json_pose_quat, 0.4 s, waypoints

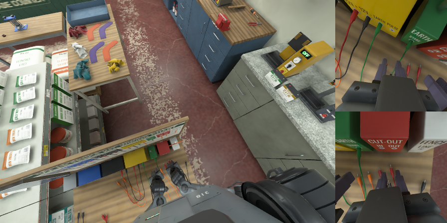R 143 -19 86, 35 7 -93, 21 -98 0, 26. L 132 114 86, 35 10 -93, 29 -96 0, 26. Base. Camera 213 -19 1061, 34 -12 -93, -33 -94 0
{"right": {"position": [0.143, -0.019, 0.086], "rotation": [0.018, -0.978, -0.104, -0.181], "gripper": 0.026}, "left": {"position": [0.132, 0.114, 0.086], "rotation": [0.025, -0.973, -0.143, -0.182], "gripper": 0.026}, "base": [0.000, 0.000, 0.000]}

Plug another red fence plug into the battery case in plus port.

{"right": {"position": [0.144, -0.018, 0.016], "rotation": [0.025, -0.975, -0.123, -0.182]}}
